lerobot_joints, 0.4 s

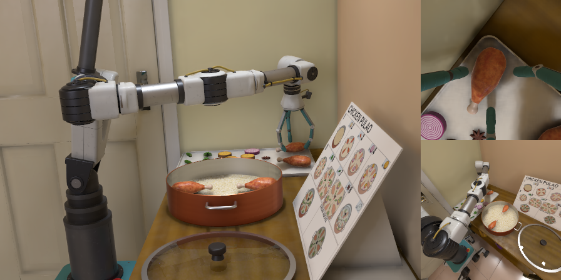R joints 105 -14 -88 23 -84 85 -63, 729 213 40, 1 17 -99, 17 -97 -16, 76, tips 0 -44 199, 38 22 199, -38 22 200. Torso joints 175. Base. Camera 564 -1601 549, -7 96 -25, 100 6 -7
{"j1.pos": 104.5, "j2.pos": -14.0, "j3.pos": -88.3, "j4.pos": 23.2, "j5.pos": -84.2, "j6.pos": 84.5, "j7.pos": -62.5, "grip.pos": 43, "thumb_x.pos": 0.0, "thumb_y.pos": -44.4, "thumb_z.pos": 199.5, "index_x.pos": 38.3, "index_y.pos": 22.4, "index_z.pos": 199.3, "middle_x.pos": -38.2, "middle_y.pos": 22.1, "middle_z.pos": 199.9, "t1.pos": 174.6, "forward.pos": 0.0, "left.pos": 0.0, "turn_left.pos": 0.0}

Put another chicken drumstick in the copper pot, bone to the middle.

{"j1.pos": 103.5, "j2.pos": -14.5, "j3.pos": -88.7, "j4.pos": 22.6, "j5.pos": -84.5, "j6.pos": 83.5, "j7.pos": -62.8, "grip.pos": 43, "thumb_x.pos": 0.0, "thumb_y.pos": -44.6, "thumb_z.pos": 199.5, "index_x.pos": 38.6, "index_y.pos": 22.5, "index_z.pos": 199.3, "middle_x.pos": -38.6, "middle_y.pos": 22.3, "middle_z.pos": 199.9, "t1.pos": 174.6, "forward.pos": 0.0, "left.pos": -0.2, "turn_left.pos": 0.0}
